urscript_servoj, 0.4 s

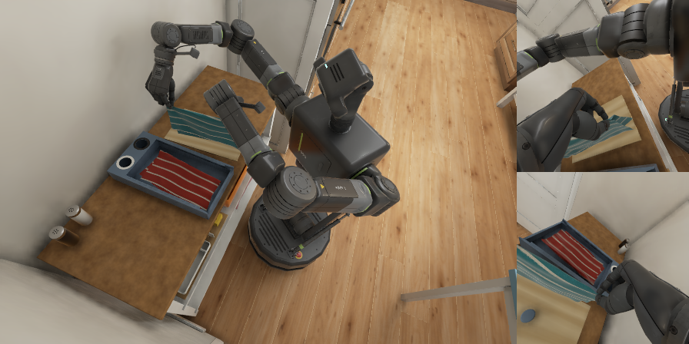R joints -13 104 40 93 123 -75 -27, 448 -412 198, -3 2 -100, 75 66 -1, 0, tips 14 37 124, 17 50 125, 6 45 63, -10 43 56, -22 41 51. L joints 122 -12 -84 75 138 -69 -45, 276 -237 198, -1 1 -100, 66 75 0, 0, tips 14 -41 123, 17 -55 124, 6 -45 63, -10 -43 56, -22 -42 51. Torso joints 197. Base. Camera 565 285 834, -34 -41 -85, -85 51 9
servoj([-0.2270, 1.8236, 0.6957, 1.6228, 2.1546, -1.3144, -0.4799]) # right
rq_move(255) # right
set_thumb([0.014, 0.037, 0.124]) # right
set_index([0.017, 0.050, 0.125]) # right
set_middle([0.006, 0.045, 0.063]) # right
set_ring([-0.010, 0.043, 0.056]) # right
set_little([-0.022, 0.041, 0.051]) # right
servoj([2.1329, -0.2160, -1.4608, 1.3069, 2.4135, -1.2110, -0.7788]) # left
rq_move(255) # left
set_thumb([0.014, -0.041, 0.123]) # left
set_index([0.017, -0.055, 0.124]) # left
set_middle([0.006, -0.045, 0.063]) # left
set_ring([-0.010, -0.043, 0.056]) # left
set_little([-0.022, -0.042, 0.051]) # left
set_torso([0.197])
set_base([0.000, 0.000, 0.0000])

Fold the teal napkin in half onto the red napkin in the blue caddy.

servoj([-0.3071, 1.8758, 0.6767, 1.6298, 2.1582, -1.1894, -0.4482]) # right
set_thumb([0.016, 0.050, 0.119]) # right
set_index([0.019, 0.038, 0.120]) # right
set_middle([0.006, 0.044, 0.063]) # right
set_ring([-0.010, 0.043, 0.057]) # right
servoj([2.0585, -0.1699, -1.4769, 1.2978, 2.3853, -1.2626, -0.8761]) # left
set_thumb([0.017, -0.052, 0.119]) # left
set_index([0.019, -0.046, 0.121]) # left
set_base([0.000, 0.000, 0.0004])
